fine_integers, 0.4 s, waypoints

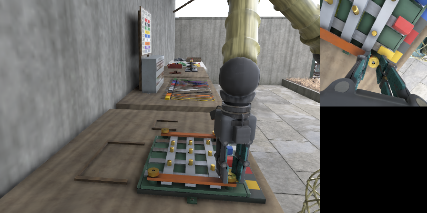R 669 176 71, 0 0 -100, -100 2 0, 27. Base. Camera 907 665 373, -13 -96 -26, -99 13 1
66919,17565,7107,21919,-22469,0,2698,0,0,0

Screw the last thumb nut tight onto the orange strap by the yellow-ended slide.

66857,17686,7149,24195,-20052,-29,4198,12,0,4
